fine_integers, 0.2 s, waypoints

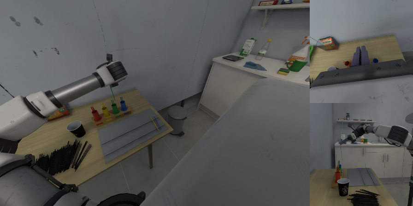R 805 -206 293, 86 -5 -52, -6 -100 -1, 3. Base. Camera 234 -56 570, 58 -50 -64, -66 -75 0
80457,-20580,29346,27130,-948,15334,302,0,0,0

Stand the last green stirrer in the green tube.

81139,-19951,29367,26459,-779,16399,0,-14,16,5
